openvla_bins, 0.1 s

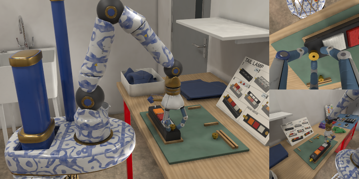R 158 152 1236, 3 93 37, 64 -30 71, 36, tips 0 -26 147, 23 13 146, -23 13 147. Base. Camera 676, -3 -93 -36

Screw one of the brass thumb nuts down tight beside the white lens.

128 128 128 126 88 113 65 128 128 128 128 128 128 128 128 128 128 128 128
